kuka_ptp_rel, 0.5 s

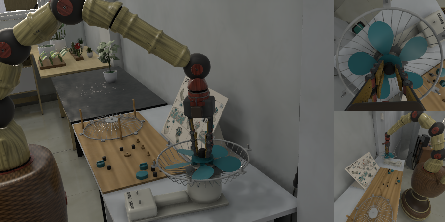R joints 22 27 25 74 0 54 104, 652 -248 918, 0 0 -100, -81 58 0, 28. Torso joints 169. Base. Camera 207 -1337 1476, 28 90 -33, 94 -32 -8

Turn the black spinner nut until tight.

PTP_REL {A1 0.14, A2 0.06, A3 -0.02, A4 -0.08, A5 0.47, A6 0.35, A7 55.29}
GRIP(0.0)
